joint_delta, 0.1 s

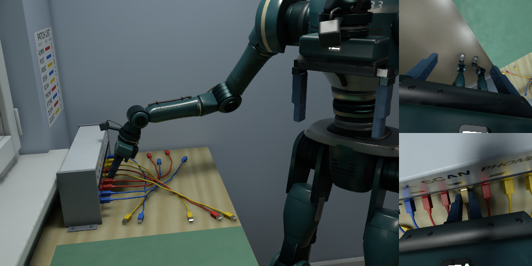R joints -4 36 23 76 28 -60 15, 389 -623 62, 37 -30 -88, -63 -78 0, 14. L joints 106 34 -93 81 102 -98 47, 522 182 427, 0 0 -100, 0 -100 0, 110. Torso joints 484. Base. Camera 1074 430 615, -68 -65 -33, -68 73 -4

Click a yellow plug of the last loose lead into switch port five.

R520504492472501521489486 L499494499493500499498500
